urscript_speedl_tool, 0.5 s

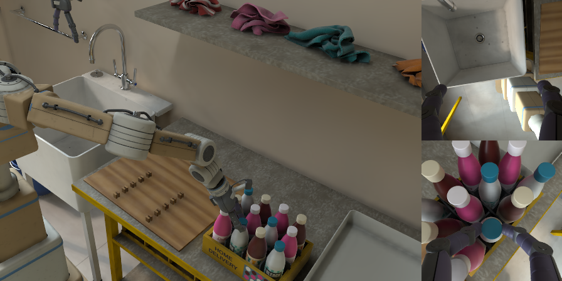R 153 866 818, 51 86 3, 4 0 -100, 22, tips 0 -20 145, 0 19 146. L -514 597 1492, 0 100 0, 71 0 -70, 126, tips 0 75 146, 0 -74 147. Base. Camera 1051, 4 58 81, 100 -7 0

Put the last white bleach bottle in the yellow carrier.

speedl(in_tool([-0.003, 0.000, 0.004, 0.00, 0.00, 0.00]), a=5) # right
rq_move(174) # right
set_thumb([0.000, -0.042, 0.009]) # right
set_index([0.000, 0.049, 0.013]) # right
speedl(in_tool([0.000, 0.000, 0.000, 0.00, 0.00, 0.00]), a=5) # left
rq_move(0) # left
set_thumb([0.000, 0.000, 0.000]) # left
set_index([0.000, 0.000, 0.000]) # left
set_base([0.000, 0.000, 0.000])
